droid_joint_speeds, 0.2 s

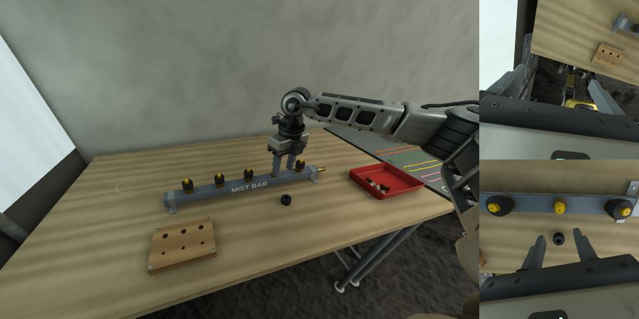R joints 97 59 -93 98 -86 92 -151, 456 -300 102, 1 0 -100, 18 -98 0, 48. L joints -17 137 42 86 135 -105 28, 380 300 373, 0 0 -100, 0 -100 0, 110. Torso joints 375. Base. Head -20 34. Camera 123 -30 416, 77 -28 -57, -34 -94 0

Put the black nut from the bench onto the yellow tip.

[-0.28, 0.38, -0.10, 0.71, -0.25, -0.32, -0.22, 0.56, 0.00, 0.00, 0.00, 0.00, 0.00, 0.00, 0.00, 0.00, 0.000, 0.000, 0.000, 0.00, 0.00, 0.00]
